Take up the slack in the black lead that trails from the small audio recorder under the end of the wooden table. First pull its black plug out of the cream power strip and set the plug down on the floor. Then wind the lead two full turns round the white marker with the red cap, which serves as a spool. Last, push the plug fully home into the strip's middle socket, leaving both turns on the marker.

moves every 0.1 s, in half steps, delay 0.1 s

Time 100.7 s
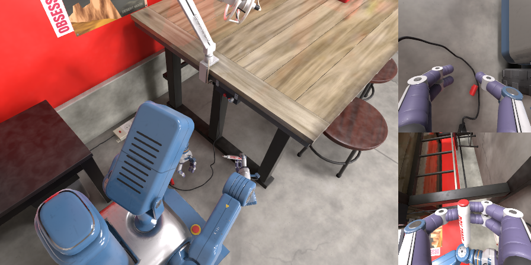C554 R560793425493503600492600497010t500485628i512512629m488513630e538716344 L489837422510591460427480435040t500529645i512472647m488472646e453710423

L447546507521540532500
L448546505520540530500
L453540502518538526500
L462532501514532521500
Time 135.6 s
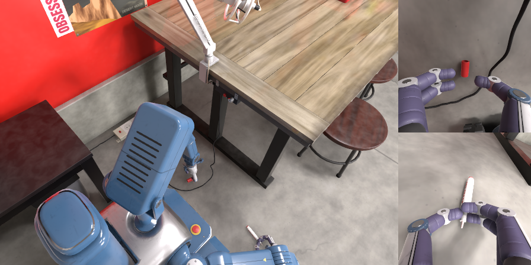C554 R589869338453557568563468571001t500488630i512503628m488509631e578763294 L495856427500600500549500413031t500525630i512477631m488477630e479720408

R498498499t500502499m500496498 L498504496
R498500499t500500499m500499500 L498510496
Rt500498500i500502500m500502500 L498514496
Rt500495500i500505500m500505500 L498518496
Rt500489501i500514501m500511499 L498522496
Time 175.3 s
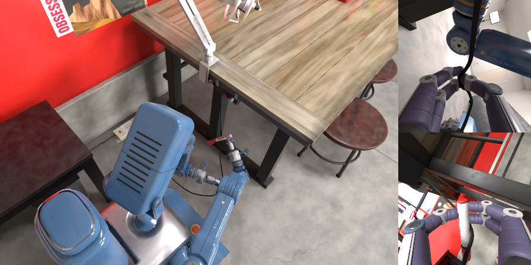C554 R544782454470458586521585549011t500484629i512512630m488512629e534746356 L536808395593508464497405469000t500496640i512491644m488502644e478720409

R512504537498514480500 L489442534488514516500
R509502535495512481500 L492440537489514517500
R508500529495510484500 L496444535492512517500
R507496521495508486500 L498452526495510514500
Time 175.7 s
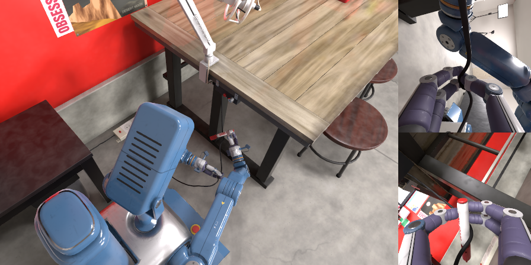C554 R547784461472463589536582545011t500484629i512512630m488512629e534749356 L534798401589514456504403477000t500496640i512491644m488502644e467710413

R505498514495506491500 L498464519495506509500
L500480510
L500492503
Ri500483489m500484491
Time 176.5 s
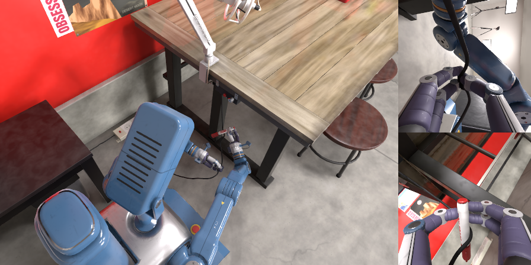C554 R548784465473468591543580541011t500484629i512512630m488512629e534749356 L533790405585519451510403480000t500496640i512491644m488502644e459703414

R501496511495502491500 L498462519497508510500
R503494515491502488500 L496446528495512514500
R507498518488502486500 L493434535495514516500
R507494518484502485500 L491424544495516516500
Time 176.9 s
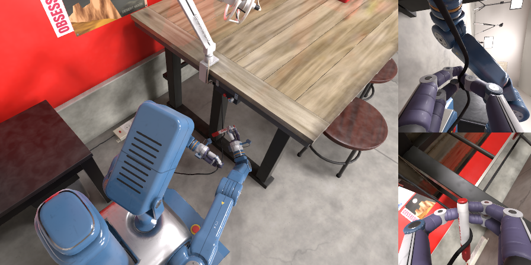C554 R549784467473473592548580537011t500484629i512512630m488512629e534749356 L533784409581523446515403481000t500496640i512491644m488502644e453699414

R507494513481502485500 L490422548495516519500
R505496509481500488500 L486430547497514518500
R504496505483500489500 L487440543498514516500
R503498502486500492500 L486452537497512513500
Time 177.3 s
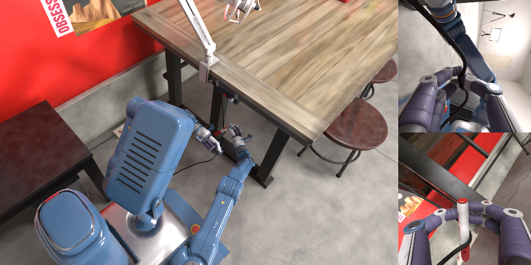C554 R551784471471487595556578527011t500483629i512512630m488512629e534745356 L530768419571531437525405482000t500496640i512491644m488502644e444694414

R501496498488498496500 L489464527498508509500
L493480515
L496492505
L498498499500500500500
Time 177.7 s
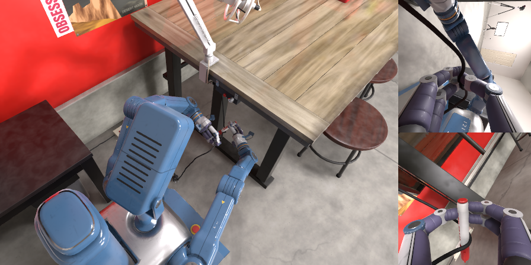C554 R551783472470497595558578521011t500483629i512512630m488511629e534742355 L528761425564535432531407482000t500496640i512491644m488502644e442695415

hold
hold
hold
hold
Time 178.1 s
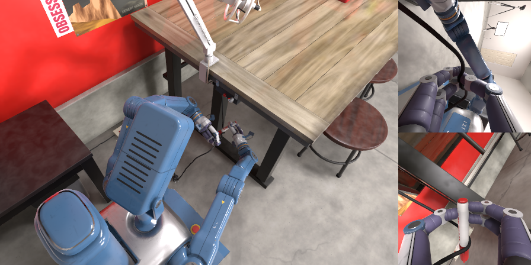C554 R551783472470497595558578521011t500483630i512512630m488511629e534742355 L528761425564535432531407482000t500496640i512491644m488502644e442694415

hold
R494498495t500521485i500483490m500486492
R489498494
R485500493501500498500
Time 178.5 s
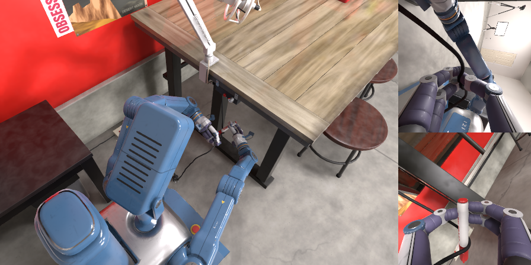C554 R551783472470497595558579521011t500483630i512512630m488511629e534741355 L528761425564535432531407482000t500496640i512491644m488502644e442695415

R482506491
R477512490
R476516492
R479514494
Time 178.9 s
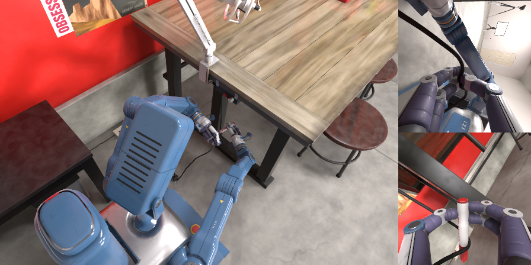C554 R548785471470497595558578521011t500483630i512512630m488511629e532739356 L528761425564535432531407482000t500496640i512491644m488502644e442694415

R486512495
R492510497
R496508499
R498508499m500488494
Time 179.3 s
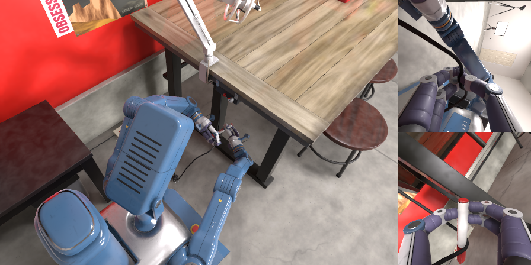C554 R546787470470497595558579521011t500483630i512512630m488510629e531740356 L528761425564535432531407482000t500495640i512491644m488502644e442695415

hold
hold
hold
R500502497506502499500 L504512488501496496500
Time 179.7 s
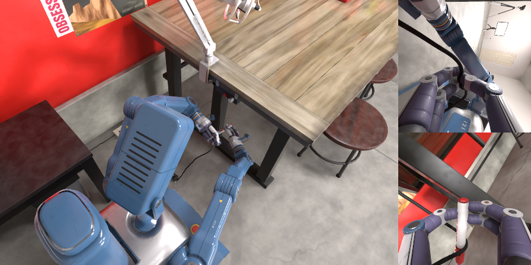C554 R546787471470497595558579521011t500483630i512512630m488510629e531741356 L528761425564535432531407482000t500495640i512492644m488502644e442695415

R502500497512502501500 L510526475501492493500
R504498495516502502500 L511544463501490488500
R503494492519502505500 L511554456504488485500
R504494488522500507500 L510564452505484484500
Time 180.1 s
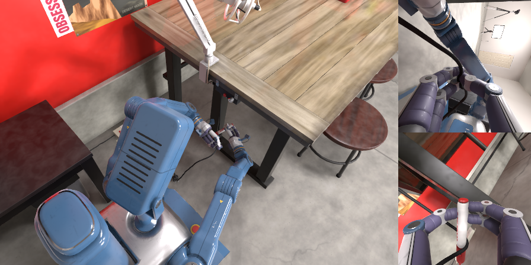C554 R547786471472491595557579525011t500483630i512512630m488510629e532743356 L530766420569531435527405483000t500495640i512492644m488502644e444695415

R505492484523500510500 L509572449506484482500
R500494477519498512500 L507576452506484482500i500522488
R494494472517496513500t500522483m500488494 L504576452508484481500
R490496467517494518500 L503578454509482479500
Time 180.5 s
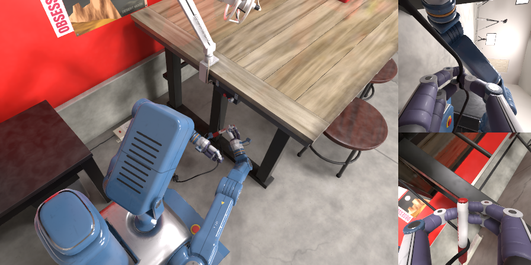C554 R549785468472476593550579535011t500483630i512512630m488510629e534749356 L533781411580524445516403481000t500495640i512492643m488502644e451698414

R485498463515492519500 L503576454510484477500
R483496457511490521500 L504576455512484479500
R481494450509486525500 L506576454514484478500
R480488447506482525500 L513570454514484478500
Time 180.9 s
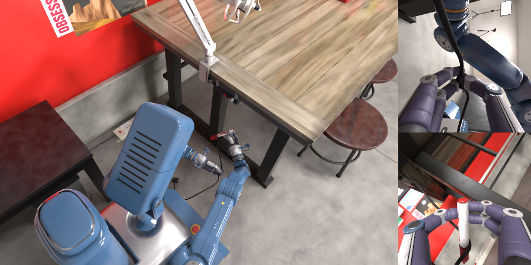C554 R547785461472464589537582545011t500483629i512512630m488511629e534749356 L534798402589515456504403476000t500495640i512492643m488502644e467710413

R480486447502480524500 L520564458516486479500
R480482447497478523500 L529558466516488482500
R482480448496478522500 L530554478515492484500
R485476451492476519500 L523552493514494488500
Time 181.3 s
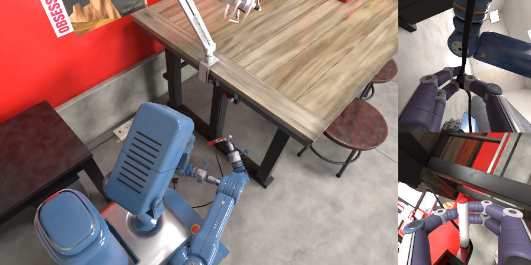C554 R543783450467459585515586548011t500483629i512512630m488511629e534743355 L538812393594506467493407464000t500495640i512492643m488502644e484727406

R488472450489476517500 L514554505515496491500
R492470451489478514500 L492548517512498494500
R496472456489480511500 L474540520510500497500
R498474463489482507500t500522485i500482490m500482490 L465530519508502499500
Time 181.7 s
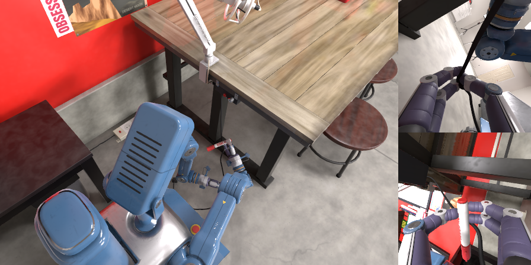C554 R541777438458461582495591540011t500484629i512512630m488512630e536731352 L540824395595502470487412454000t500495640i512492643m488502644e484742410

R500480474492488504500 L467518513507502501500
R499488484 L479510507
R499494494500496500500 L492502501
R498498499
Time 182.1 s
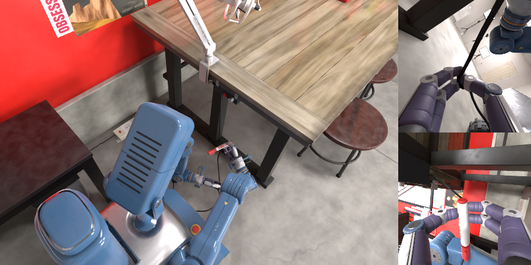C554 R541774434454465581490593535011t500484629i512512630m488512630e537728350 L535828397595503470487414451000t500495640i512492643m488502644e481745415

hold
hold
hold
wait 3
R498502506503504500500 L512494494498500499500
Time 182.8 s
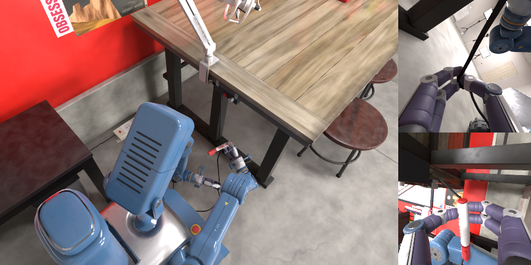C554 R541774434453464580490593535011t500484629i512512630m488512630e537728350 L535828397595503470487414451000t500495640i512492643m488502644e481744415

R497506513507508498500 L524488488496500499500
R499510524510512497500 L532478482494500501500
R500514533512516494500 L533468477490498503500
R501518541512520491500 L521460476488500503500
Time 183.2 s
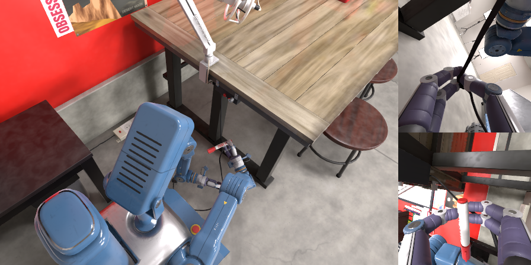C554 R541776438457461581494591541011t500484629i512512630m488512630e536731352 L540825395595503470487412453000t500495640i512492643m488502644e484742411

R501520544511522489500 L504456478488502506500
R505516539510520487500 L490454487488502506500
R507512531507518488500 L481458495489504507500
R507506523504514488500 L480468502491504505500
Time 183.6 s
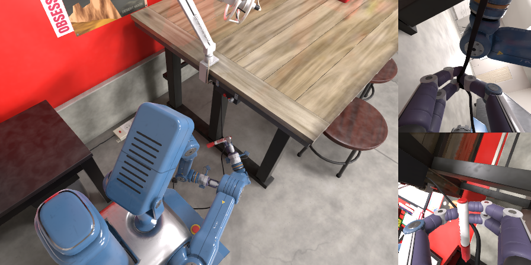C554 R542781448466457584509587548011t500484629i512512630m488512630e534741355 L540815391595505468492408462000t500495640i512492643m488502644e487731403

R507504518503510490500 L484476505494504505500
R503502510501506496500 L490486503
hold
R498498499500502500500
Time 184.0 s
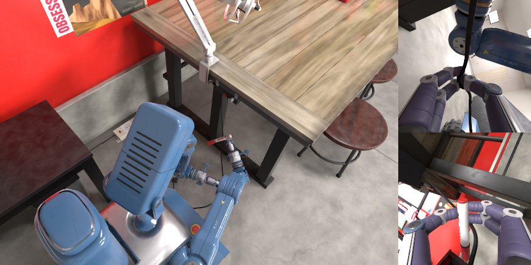C554 R543782450468457585515586549011t500484630i512512630m488512630e534743355 L537812392594506467493407465000t500495640i512492643m488502644e484727405

hold
hold
R501500508501504496500 L493486502495502504500
R506502522501508488500 L487472510491504508500
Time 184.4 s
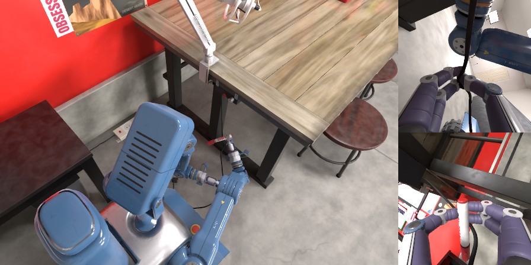C554 R543782450469457585516586549011t500484630i512512630m488512630e534743356 L537811392594506466493406465000t500495640i512492643m488502644e484727405

R508504532501512483500 L482458519490508513500
R510506536499514482500 L483448525488512516500
R511504539498514480500 L490438530487514517500
R512502537496512479500 L493434532488514519500
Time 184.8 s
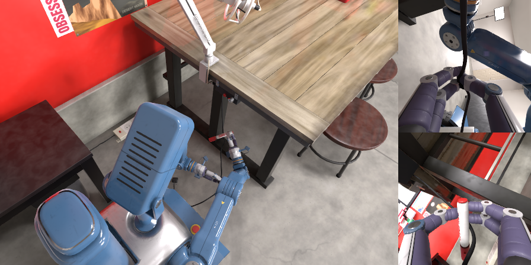C554 R546783459471461588532582547011t500483630i512512630m488511630e534748356 L534801397590513458502403475000t500495640i512492643m488502644e472713411

R508500532493510482500 L494436531492512517500
R509498525493508487500 L496444528493512515500
R505498516493506489500 L497452523494510511500
R504498511495504491500 L498464516497506508500
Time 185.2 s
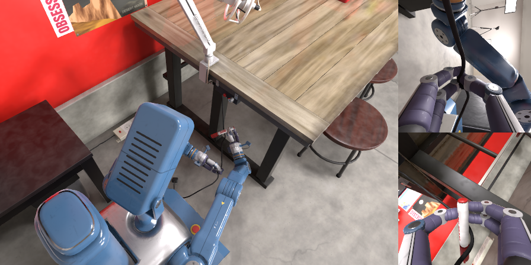C554 R548784465472469591544580541011t500483630i512512630m488511630e534750356 L533789404584520450511403480000t500495640i512492643m488502644e459701413

R499498504 L499480507499504504500
L499492502499502502500
hold
L500500497
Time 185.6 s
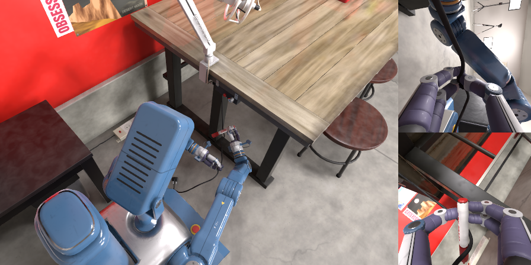C554 R548784466472470591546580540011t500483630i512512630m488511630e534749356 L532787405583521449513403481000t500495640i512492643m488502644e456700412

R497498498
hold
hold
hold
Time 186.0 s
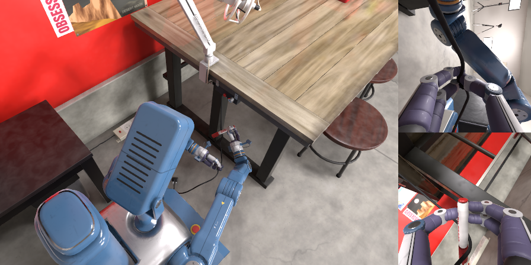C554 R548784466472470591546580540011t500483630i512512630m488511629e534749356 L532787405583521449513403481000t500495640i512493643m488502644e456700413

hold
hold
R497496498i500481489m500484492 L499494494
R496492499 L497492490
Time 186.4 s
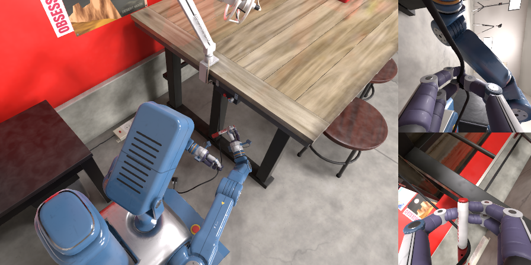C554 R548784466472471591545580539011t500483630i512512631m488510629e534749356 L532786405583521449513403481000t500495640i512493643m488502644e456700412

R496488499 L497488488
R494488498 L497488488
R494490498 L497488488
R496492499 L497490490
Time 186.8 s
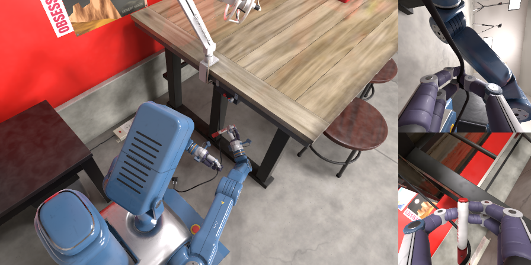C554 R548782466472471591545580539011t500483630i512512631m488510629e533748356 L532784403583521449513403481000t500495640i512493643m488502644e456698411

R496494499 L499494492
L499498494
hold
hold
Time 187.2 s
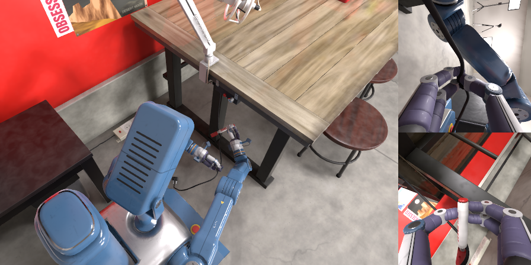C554 R548781467472471592545580539011t500483630i512512631m488510630e533747356 L532783402583521449513403481000t500495640i512493643m488502644e456697410

hold
Rt500523483i500480487m500486492
hold
R496498495 L501504496
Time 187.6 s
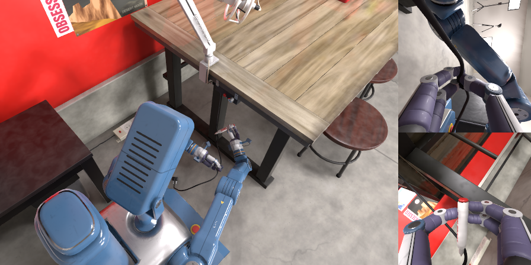C554 R548781467472471592545580539011t500483630i512512631m488510629e533747356 L532783402583521449513403481000t500495640i512493643m488502644e456697410

R495500491503500502500 L502518491502496497500
R492502484506498505500 L504536485505494491500
R491506475508496509500 L505556481505490486500
R489508469509494515500 L506568476508488483500
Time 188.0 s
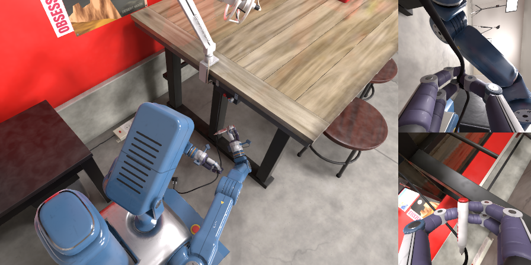C554 R547782464472468591542580542011t500483630i512512631m488510629e533747356 L532789401585519451509403479000t500495640i512493643m488502644e459700410

R486508459508492519500 L510578475512486481500
R482506451507488521500 L514582473514484478500
R482496448504484521500 L518572471516484479500
R480488447502480524500 L522562472516486479500
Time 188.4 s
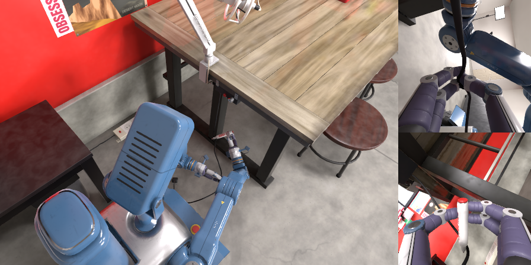C554 R545783456471460587528584547011t500483630i512512630m488511630e533746356 L535805396592510462499404471000t500495640i512493643m488502644e474715410

R483478444497478523500 L528556476516490482500
R486476443494476521500 L529556482515492487500
R488470443491476518500 L521554493516494489500
R489470446489476517500 L508556506515496491500
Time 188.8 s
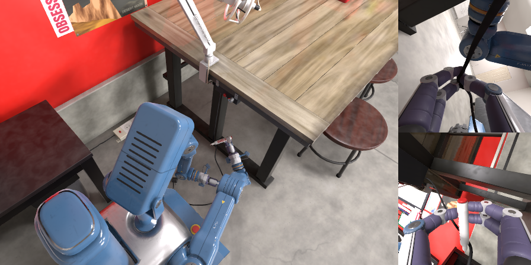C554 R542779443464459584505589545011t500483630i512511630m488511630e534736354 L541818392595503469490409459000t500494640i512493643m488502644e487735404

R491470453489478514500 L489548517512498494500
R494474462490480510500 L472540519510500497500
R495480471491484505500 L465530516508500499500t500475480
R496488482492488504500t500523484i500482490m500483490 L467518510504502501500
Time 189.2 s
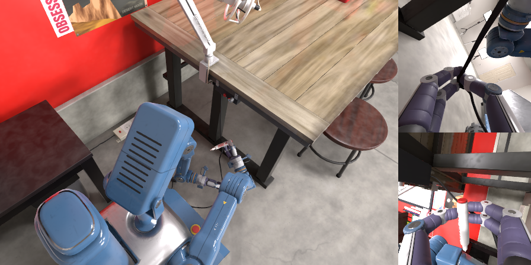C554 R541775436457463582493592538011t500483630i512511630m488511630e536729351 L538826396595502470487413452000t500494640i512493643m488502644e484743411

R497492490 L481508505
L494502501502500501500
R498496499502498501500
hold
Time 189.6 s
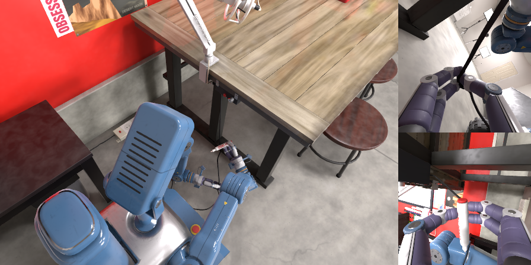C554 R540774434454464581490593535011t500483630i512511630m488511630e536727350 L535828397595503470487414451000t500494640i512493643m488502644e481745415

hold
hold
R496496502502498497500 L499500502500506500500
R494494508504496495500 L499502504499510502500
R492494514506492492500 L498504509499514504500
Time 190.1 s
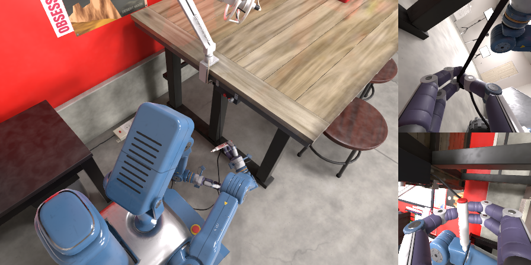C554 R540773434453464580490593536011t500483630i512511630m488511630e537728350 L535828397595504468487414451000t500494640i512493643m488502644e481745416

R489492517507490491500 L499504512501516506500
R488494519506492492500 L499504512502516504500
R487498520503494492500 L500502510502516504500
R489502517 L499502507500512503500
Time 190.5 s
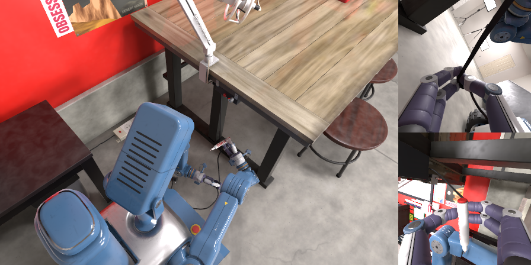C554 R538772438446463575493591540011t500483630i512511630m488511630e537731351 L534829399591507458484414452000t500494640i512493643m488502644e477744419

R490504513 L499500504500508503500
R493506509
R495504506 L503498500
R495504509504506498500 L516492492496500499500
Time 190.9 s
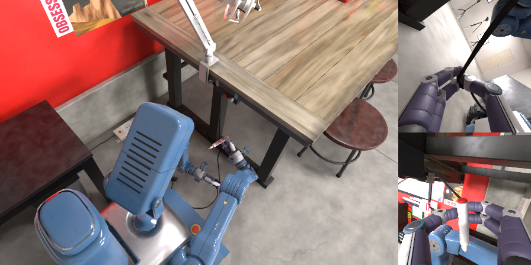C554 R536774441444463575494591540011t500483630i512511630m488511630e536734352 L534830400588509453483414453000t500494640i512493643m488502644e475743421

R497506513509512495500 L529482485490498500500
R499508517512514491500 L530474480487496500500
R501508521510516490500 L524466478486496502500
R500508523511516489500 L512464479486498505500
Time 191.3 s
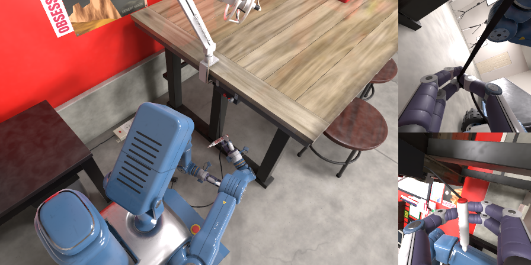C554 R536775444448461576500589545011t500483630i512511630m488511630e535737354 L539826398588506453484411457000t500494640i512493643m488502644e479742417

R500508523510514487500 L503462480486500505500
R501508521510514487500 L498460486486500505500
R501504518509512489500 L495462491488500503500
R501502516506510489500 L492468494489500504500
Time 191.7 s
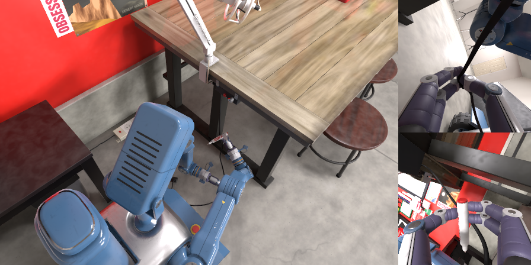C554 R537778450453460579515584552011t500483630i512511630m488511630e534742355 L540818395589505454488406467000t500494640i512493643m488502644e481733412

R501502511505508491500 L494474495492502504500
R501500506
hold
hold
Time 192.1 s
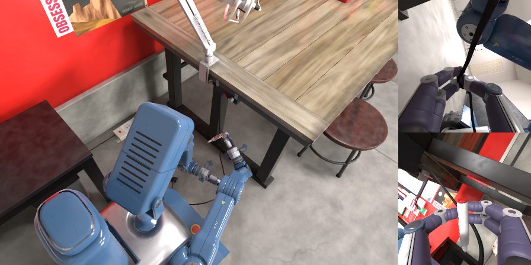C554 R538779452455460579521582553011t500483630i512511630m488511630e534744355 L540814394588504453490405471000t500494640i512493643m488502644e481730411

hold
hold
R498498506502504494500 L498482499495500504500
R502500514504508488500 L494464501492502507500
R504502521505512484500 L490444503489504511500
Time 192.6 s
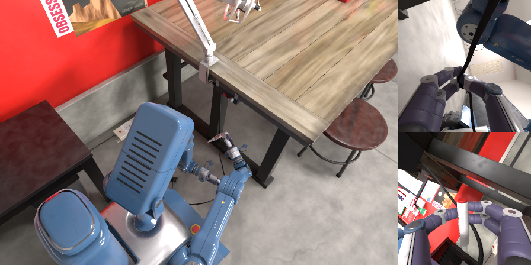C554 R538779454455460580524581554011t500483630i512511630m488511630e534745356 L539812394588505453491404474000t500494640i512493643m488502644e480727411

R505504526505514481500 L488432506485506513500
R505500526504512478500 L488418509483506515500
R507498523502510478500 L489412511484508518500
R508498516499508482500 L489414514488510516500
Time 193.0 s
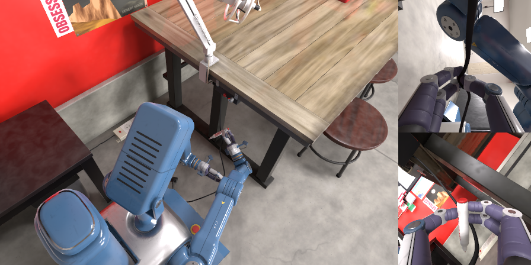C554 R539780460456464582540574554011t500483630i512511630m488511630e534748356 L537797396586508449500401484000t500494640i512493643m488502644e471710409

R507498513499506484500 L489424514492508514500
R505496509500504487500 L490438513493506512500
R502496504497504490500 L493456509494506508500
R500496500 L495474506
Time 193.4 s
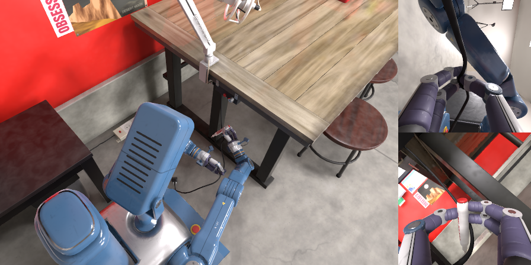C554 R541780463456468584549570552011t500483630i512511630m488511630e535749355 L535783398582513444509401490000t500494640i512493643m488502644e463700408

hold
hold
hold
hold
